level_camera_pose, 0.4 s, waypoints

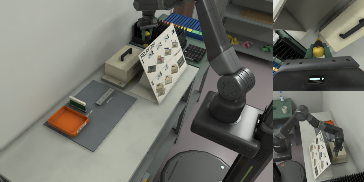R 99 736 1281, 0 100 0, -91 0 -40, 31. Base. Camera 934, 4 68 74, 100 -5 0
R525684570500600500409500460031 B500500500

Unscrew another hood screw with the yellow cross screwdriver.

R524683570500600499406500534022
